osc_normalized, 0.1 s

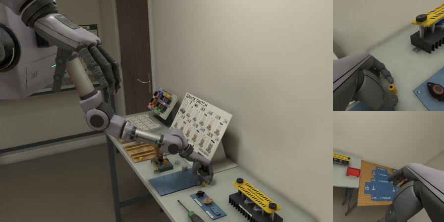R 325 -310 599, 0 0 -100, 100 0 0, 96, tips 15 -12 123, 26 105 124, 5 106 125, -16 106 122, -40 102 103. L 549 290 15, 7 -25 -97, -93 -36 2, 13, tips 15 -27 124, 22 -66 125, 5 -43 74, -11 -40 66, -27 -38 59. Base. Camera 554 -887 752, -12 94 -33, 99 11 -4

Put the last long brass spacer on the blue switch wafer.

[0.000, 0.000, 0.000, 0.000, 0.000, 0.000, -1.00, 0.000, 0.000, 0.000, 0.000, 0.000, 0.000, 0.000, 0.000, 0.000, 0.000, 0.000, 0.000, 0.000, 0.000, 0.000, -0.002, -0.001, -0.001, 0.000, 0.000, 0.000, 0.73, 0.000, -0.006, 0.000, 0.000, 0.000, 0.000, 0.000, 0.000, 0.000, 0.000, 0.000, 0.000, 0.000, 0.000, 0.000, 0.000, 0.000, 0.000]
